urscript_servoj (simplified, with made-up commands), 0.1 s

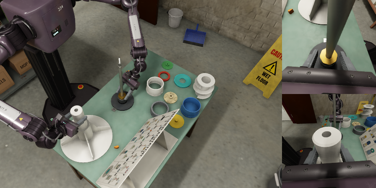R joints 105 79 -127 90 -42 66 -153, 443 -302 937, 0 91 -42, 100 0 -1, 55. L joints 82 26 -123 76 -22 36 47, 489 2 769, -20 -68 -70, -96 28 0, 60. Torso joints 699. Base. Camera 954 -664 1915, -26 52 -82, 88 48 2
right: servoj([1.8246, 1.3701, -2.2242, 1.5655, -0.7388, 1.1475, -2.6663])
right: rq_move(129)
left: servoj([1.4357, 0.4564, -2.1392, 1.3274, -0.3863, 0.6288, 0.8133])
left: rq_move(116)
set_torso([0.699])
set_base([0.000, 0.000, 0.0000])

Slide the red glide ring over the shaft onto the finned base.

right: servoj([1.8644, 1.3841, -2.2163, 1.5815, -0.7903, 1.1463, -2.6709])
right: rq_move(152)
left: servoj([1.4614, 0.4848, -2.1396, 1.3502, -0.4013, 0.6420, 0.8086])
left: rq_move(33)
set_base([0.000, 0.000, -0.0001])
